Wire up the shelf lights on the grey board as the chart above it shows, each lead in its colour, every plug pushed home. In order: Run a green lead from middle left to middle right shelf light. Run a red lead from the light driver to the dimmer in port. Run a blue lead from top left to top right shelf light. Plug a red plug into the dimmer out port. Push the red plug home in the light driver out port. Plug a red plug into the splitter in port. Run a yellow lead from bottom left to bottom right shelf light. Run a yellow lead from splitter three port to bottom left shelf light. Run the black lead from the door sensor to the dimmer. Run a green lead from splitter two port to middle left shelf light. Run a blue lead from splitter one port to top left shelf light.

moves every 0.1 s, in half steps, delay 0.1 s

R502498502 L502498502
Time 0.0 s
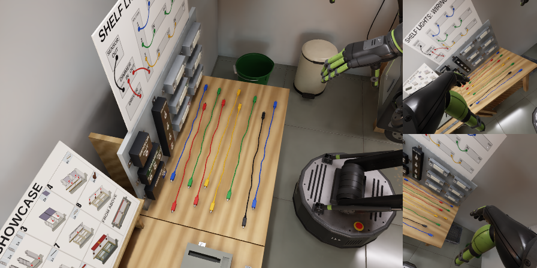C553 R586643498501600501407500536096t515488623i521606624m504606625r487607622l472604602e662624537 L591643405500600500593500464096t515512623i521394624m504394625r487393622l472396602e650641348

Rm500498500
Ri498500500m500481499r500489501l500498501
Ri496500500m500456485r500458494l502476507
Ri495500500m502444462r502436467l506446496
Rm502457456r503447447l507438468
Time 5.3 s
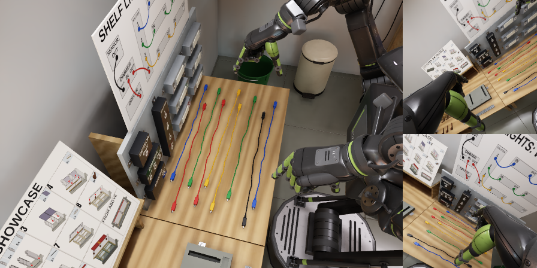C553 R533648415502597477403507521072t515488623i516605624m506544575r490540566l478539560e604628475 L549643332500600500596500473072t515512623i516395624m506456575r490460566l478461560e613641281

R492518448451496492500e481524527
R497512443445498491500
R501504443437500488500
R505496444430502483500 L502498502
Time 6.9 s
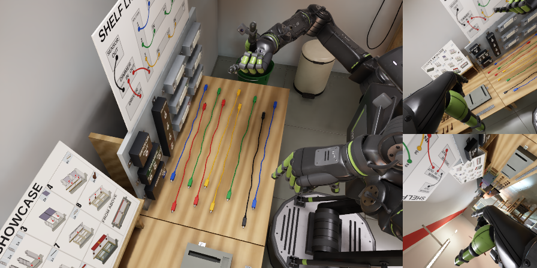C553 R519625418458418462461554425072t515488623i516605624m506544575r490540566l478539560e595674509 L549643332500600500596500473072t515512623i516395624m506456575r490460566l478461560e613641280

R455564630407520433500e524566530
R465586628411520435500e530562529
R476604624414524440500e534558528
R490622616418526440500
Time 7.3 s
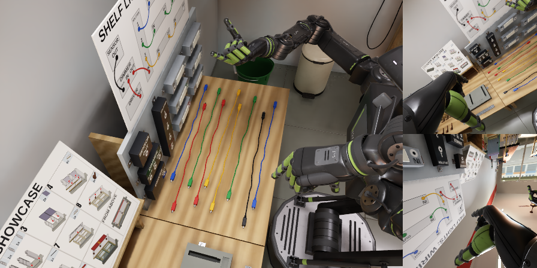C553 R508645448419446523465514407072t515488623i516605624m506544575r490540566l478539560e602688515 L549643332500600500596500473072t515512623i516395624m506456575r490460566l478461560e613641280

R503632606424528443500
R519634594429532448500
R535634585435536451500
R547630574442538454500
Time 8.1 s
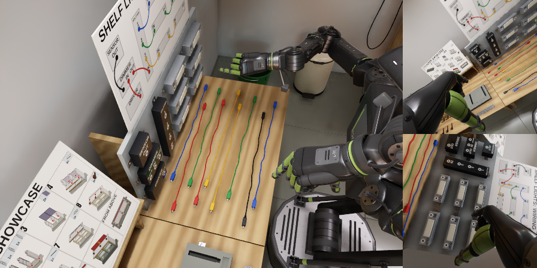C553 R527704484444546569418482446072t515488623i516605624m506544575r490540566l478539560e619704522 L549643332500600500596500473072t515512623i516395624m506456575r490460566l478461560e613641280

R569574535476532472500e528514504
R566560529482530475500e524512504
R559548524485528479500
R550540518489524482500
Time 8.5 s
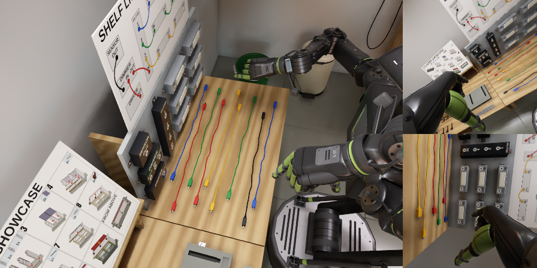C553 R541718491468564570406491466072t515488623i516605624m506544575r490540566l478539560e624706523 L549642332500600500596500473072t515512623i516395624m506456575r490460566l478461560e613641280

R542530515492518487500
R535522512496514489500
R523514508497510491500
R512506504499506496500
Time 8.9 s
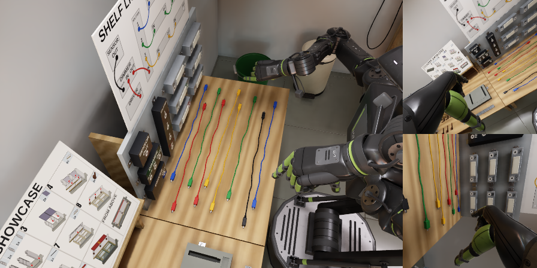C553 R551725494485570569402499479072t515488623i516605624m506544575r490540566l478539560e628706524 L549643332500600500596500473072t515512623i516395624m506456575r490460566l478461560e613641280

hold
R500500500
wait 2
R494500499500502500500t500505501i499495501 L494510501504502503500t500495501i499505501
R488502498502504500500t500512501i499489501 L488522502509506506500t500488501i499511501
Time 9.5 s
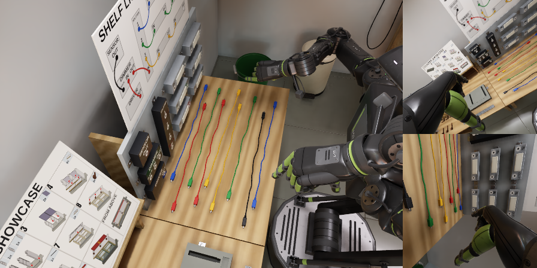C553 R552726494486571570402500481072t515488623i516605624m506544575r490540566l478539560e627707523 L549643332500600501596501473072t515512623i516395624m506456575r490460566l478461560e613642279

R478506497504506501500t500512501i500488501 L477540502515512510500t500488501i500512501
R470510497506510499500t500513500i500487500 L469556503520518513500t500487500i500513500
R464512494506510499500t500512500i500487500 L467566505522520516500t500488500i500513500
R462510494508510501500t500513500i500487500 L465568506524520516500t500487500i500513500
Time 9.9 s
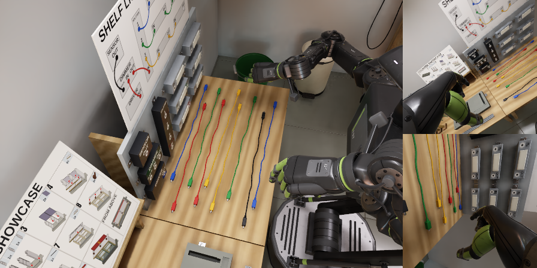C553 R548727494490569572401500486052t515501624i515592625m506544575r490540566l478539560e621709521 L545651333493599511593510465052t515499624i515408625m506456575r490460566l478461560e609652272

R468510497508510501500t500514500i500487500 L468564507522520516500t500486500i500513500
R472510498506510501500t500512500i500488500 L472558508520518513500t500488500i500512500
R472510500506510501500t500510500i500488500 L470556513518516513500t500490500i500512500e397654510
R469510501506510501500t500508500i500489500 L465560519516516513500t500492500i500511500e391658537
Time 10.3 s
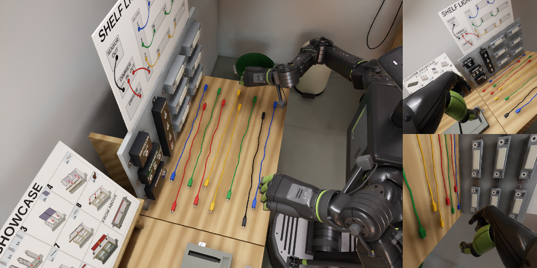C553 R539730493496564576400500494026t515518624i515574625m506544575r490540566l478539560e610714516 L536667335484594531584530455026t515482624i515426625m506456575r490460566l478461560e587690266

R471508503504508501500t500509500i500495500 L459562528509514509500t500491500i500505500
R478506509500504502500t500503500i500496500 L455552541493510503500t500496500i500504500
R488502512498502502500t500503500i500498500 L459544542486504498500t501490498i502512497m500500499r500499499l500500499e501472496
R496498512i500497499 L472528534486500498500t500499500i500501500l501500500e439516537
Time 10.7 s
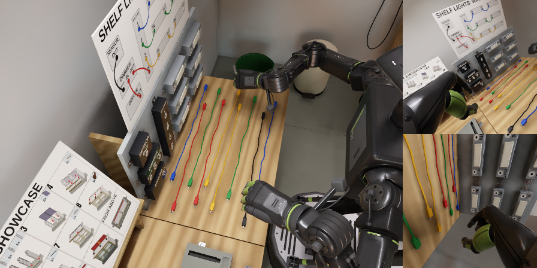C553 R533732494500563578400500500014t515526624i515567625m506544575r490540566l478539560e606715514 L526680341483592534578534448013t515474624i515434625m506456575r490460566l478461560e579701270

R497498508t501514496i502486496m500500498r500501498l501500498 L477516533486500498500t501483495i502515495m500500498r500500498l501500499e410538558
R493500507498500502500t500502500i500498500m500500499r500501500l501500500 L475514532486498498500t499501500i499497501m500500501r500500501l501500500e431512550
R495498507t501512497i501489497m500500498r500501498l500500499 L479514529488498498500t501488497i502511497m500500499r500500499l500500499
R499498508t499495502i498507502m500500501r500500501l500500501 L484514526488498498500t499508503i498491503m500500501r500500501l500500501
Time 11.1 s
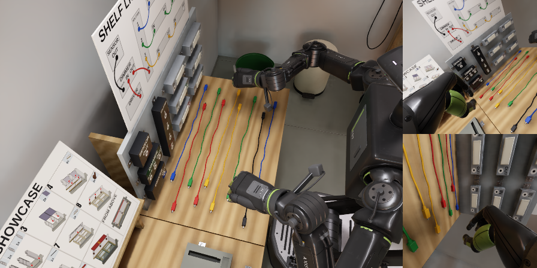C553 R532732495500564577400499500003t516533623i516559624m506544573r490540565l479539559e606715514 L520685348485596525579527445000t516465622i516443623m506456574r490460566l479461559e564705280

R498498510498500500500 L474520536483498495500
R494498515496500499500i499508502 L454534558473498494500e436486561
R487500520496500501500 L442546574467496493500e429484578
R485504520496502501500 L441552576466494495500e439482575
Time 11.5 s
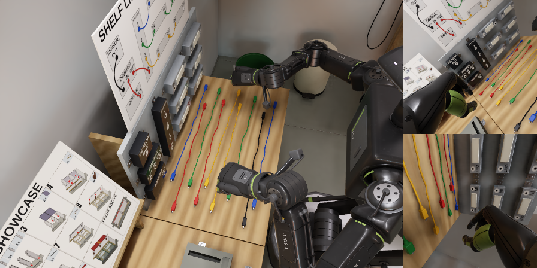C553 R530732498500565576400499500009t515530624i515563625m506544574r490540566l479539560e607714515 L512692357489599509581514443009t515470625i515437625m506456574r490460566l479461560e551702293

R485508516496504499500 L448558571467492501500e455482564
R482512511498506498500 L457566564470488507500
R478518509498510498500 L466574563475484514500
R474526508499512496500 L470582562477484519500
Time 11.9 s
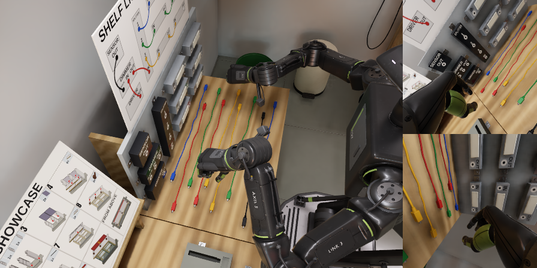C553 R526735501504567574400501504010t515529625i515564625m506544574r490540566l479539560e604715513 L500706371489598484585501448010t515471625i515436625m506456574r490460566l479461560e542701307

R472526510501512496500 L470584560477484519500
R472524508501510496500 L470584560477482519500
R472526508500510498500 L470584560474482520500
R474526510500512498500 L470584558475482518500
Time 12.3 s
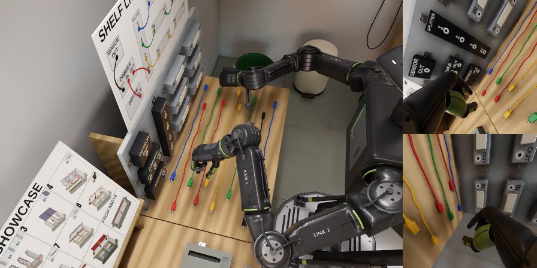C553 R520741503513567573401504513010t515529625i515564625m506544574r490540566l479539560e598717508 L492725384480591464591504459010t515471625i515436625m506456574r490460566l479461560e537707324

R476526512498510500500 L473582554473484514500
R475526514495506503500 L474580549472486510500e496518588
R477530517495506507500 L476576539471488505500e501514583
R481534517496504510500 L477572529473492502500
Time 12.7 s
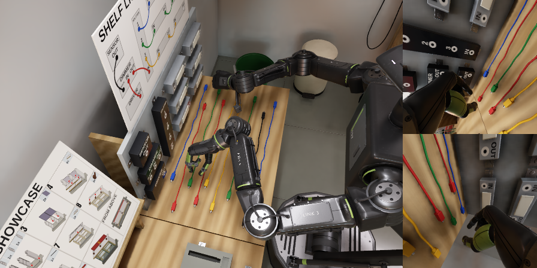C553 R514748506518569570402504520010t515529625i515564625m506544574r490540566l479539560e595720505 L486742395478579442595504469010t515471625i515436625m506456574r490460566l479461560e536711343

R484532512497502508500 L483560520482494499500
R489526504 L490544511492496501500
R496514501 L495526503498498500500
R500504498 L498510498500500500500
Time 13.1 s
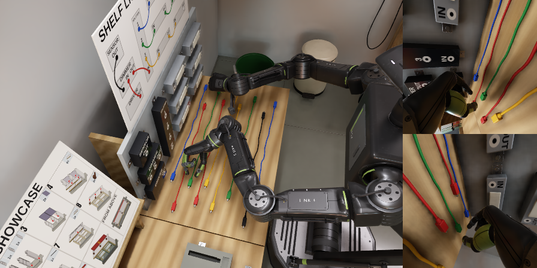C553 R510755509516571569402501522010t515529625i515564625m506544574r490540566l479539560e595722503 L482754399481571432596500473010t515471625i515436625m506456574r490460566l479461560e537715352

hold
hold
hold
hold
R502496498 L503498496
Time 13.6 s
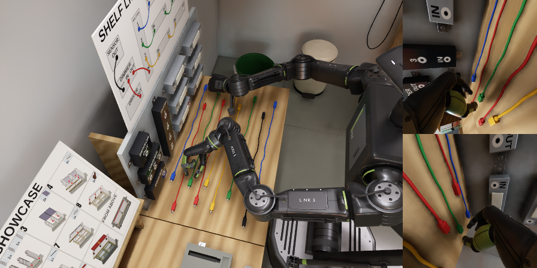C553 R510755509516571569402501522010t515529625i515564625m506544574r490540566l479539560e595722503 L482754399481571432596500473010t515471625i515436625m506456574r490460566l479461560e537715352

R503494496
L503498496
hold
hold
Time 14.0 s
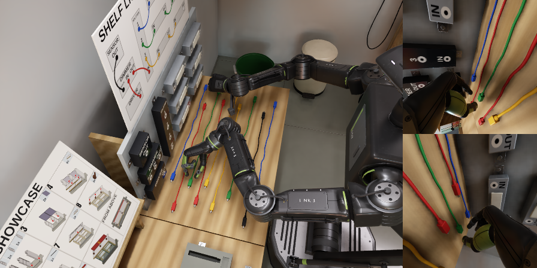C553 R510755509516571569402501522010t515529625i515564625m506544574r490540566l479539560e595722503 L482754398481571432596500473010t515471625i515436625m506456574r490460566l479461560e537715352

R498502498 L499504496500502498500
R497508495 L495510491
R495512493502502500500 L494516489500502498500
R493516493 L494522489
R497518493500502500500 L495522491
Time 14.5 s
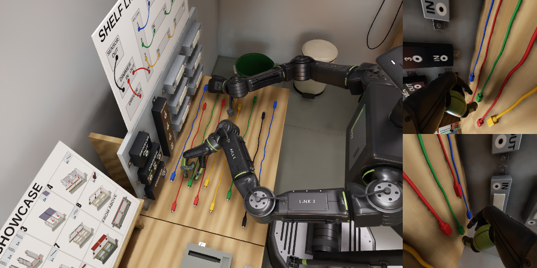C553 R509757508516571569403500523010t515529625i515564625m506544574r490540566l479539560e594723502 L481757397481571432596499471010t515471625i515436625m506456574r490460566l479461560e538716350

R501516496 L499518494
R500512498500500500500 L502514498
R500508498 L502510498
R502504498
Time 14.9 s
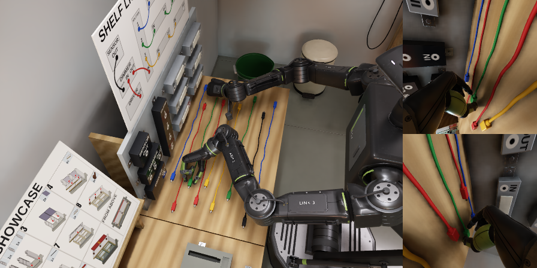C553 R508761507517571569403501524010t515529625i515564625m506544574r490540566l479539560e594725501 L480762396481571432596499471010t514471625i515436625m506456574r490460566l479461560e538718350

Li500499500
Li500499500
Rt501506500i500497501 Lt501493500i501505500
hold
Rt501507500i501495500
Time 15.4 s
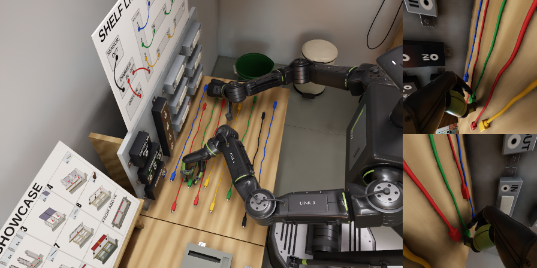C553 R508761507517571569403500523008t514531625i515563626m506544574r490540566l479539560e594725501 L480762396480571433596499471007t514469625i515437626m506456574r490460566l479461560e538718350

Rt500506500i501492500 Lt501494500i501507500
Rt500505499i501492499 Lt500494500i501507500
Rt500502499i501495499 Lt500498499i500504499
Rt502513495i503485494m500500499r500500499l500500499 Lt502487495i503515494m500500499r500500499l500500499
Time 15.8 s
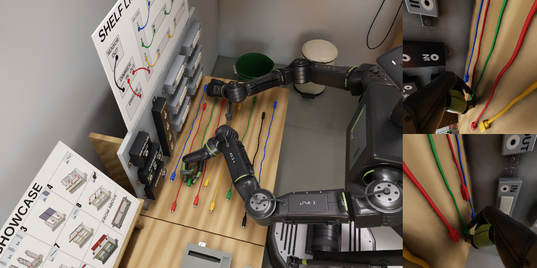C553 R508761507516571569403500523001t515536625i515561627m506544574r490540566l479539560e594725501 L480762396480571433596499471001t515464626i515439627m506456574r490460566l479461560e538718350

Rt503524490i505474488m500500497r500500497l501500497 Lt503475489i505526488m500500497r500500497l500500497
Rt504532485i507466483 Lt505467484i507533483l501500497
Ri507467483m500500497r500500497 Lm500500497r500500497
Rm500500497r500500497l501500497 Lt504469485i507533483m500500497r500500497l501499497
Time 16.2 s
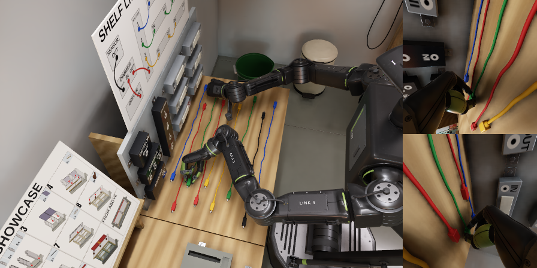C553 R508761507517571569403500523000t515538624i516559626m506544572r490540563l479539557e594725501 L480762396480571433596499471000t515462624i516441626m506456572r490460563l479461557e538718350

Rm500500497 Lm500500497
Rm500500497r500500497 Lm500500497r500500497
R504502499m500500497r500501497l500500498 Lm500500497r500500497l500500498
R508494499 L507494497
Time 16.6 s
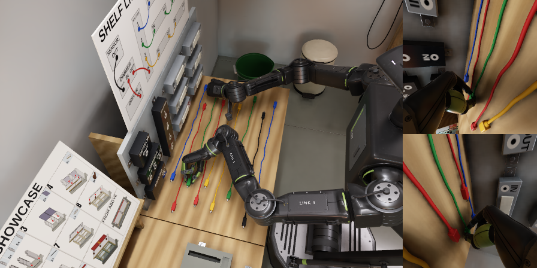C553 R508761507517571569403500523000t515538624i516559626m506544568r490540560l479539555e594725501 L480762396480571433596499471000t515462624i516441626m506456568r490460560l479460554e538718350

R512484498m500500497r500501497l500501498 L512482498m500500497r500499497l500500498
R517464493498502498500t504527488i506471486m500500497l500501498 L518458499498502502500t504472487i506530485m500500497l500499498
R520446487494500497500t503519492i504478491r500501498 L524440502497502506500t503480492i504522491r500499498e491472494
R519434481488494496500t502514495i503484494m500500497l500501499 L527432508498506510500t502486495i503517494m500500497r500499498
